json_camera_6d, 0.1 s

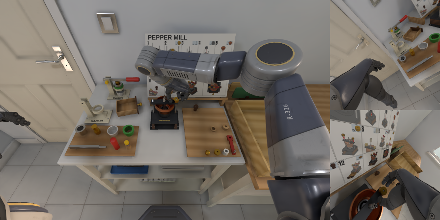R 51 -49 608, -1 66 75, 95 -24 22, 37, tips 15 21 124, 24 73 126, 6 73 125, -10 41 64, -22 39 58. L -477 87 430, 0 66 75, 0 75 -66, 96, tips 15 12 123, 21 -106 124, 4 -106 125, -13 -107 122, -28 -104 102. Base. Head 0 49. Camera 579, 0 -66 -75
{"right": {"position": [0.051, -0.049, 0.608], "rotation": [-0.323, -0.715, 0.620, 0.946, -0.239, 0.218], "gripper": 0.037, "thumb": [0.015, 0.021, 0.124], "index": [0.024, 0.073, 0.126], "middle": [0.006, 0.073, 0.125], "ring": [-0.010, 0.041, 0.064], "little": [-0.022, 0.039, 0.058]}, "left": {"position": [-0.477, 0.087, 0.430], "rotation": [1.000, 0.000, -0.002, -0.001, 0.751, -0.660], "gripper": 0.096, "thumb": [0.015, 0.012, 0.123], "index": [0.021, -0.106, 0.124], "middle": [0.004, -0.106, 0.125], "ring": [-0.013, -0.107, 0.122], "little": [-0.028, -0.104, 0.102]}, "base": [0.000, 0.000, 0.000], "head": [0.002, 0.850]}

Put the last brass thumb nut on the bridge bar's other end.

{"right": {"position": [0.051, -0.059, 0.598], "rotation": [-0.322, -0.716, 0.619, 0.947, -0.238, 0.217], "gripper": 0.037, "thumb": [0.015, 0.021, 0.124], "index": [0.024, 0.073, 0.126], "middle": [0.006, 0.073, 0.125], "ring": [-0.010, 0.041, 0.065], "little": [-0.021, 0.039, 0.059]}, "left": {"position": [-0.477, 0.087, 0.431], "rotation": [1.000, 0.001, -0.001, -0.001, 0.751, -0.660], "gripper": 0.096, "thumb": [0.015, 0.012, 0.123], "index": [0.021, -0.106, 0.124], "middle": [0.004, -0.106, 0.125], "ring": [-0.013, -0.107, 0.122], "little": [-0.028, -0.104, 0.102]}, "base": [0.000, 0.000, 0.000], "head": [0.005, 0.849]}
